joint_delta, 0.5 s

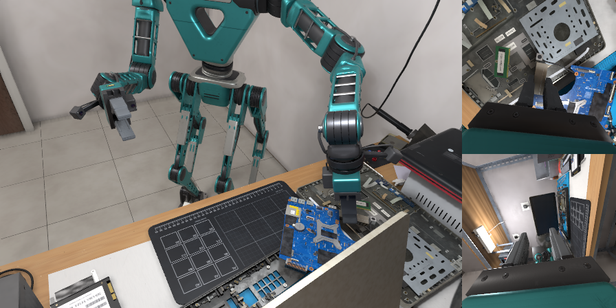R joints 23 -2 -13 89 -116 39 37, 601 6 927, 68 73 1, 0 1 -100, 43. L joints 69 45 -67 47 -124 83 94, 569 514 805, 5 31 -95, 100 4 7, 22. Torso joints 134. Camera 1094 399 1319, -75 -23 -62, -31 95 4

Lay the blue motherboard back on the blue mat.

R500500500501500500500500 L492499501498501487502479
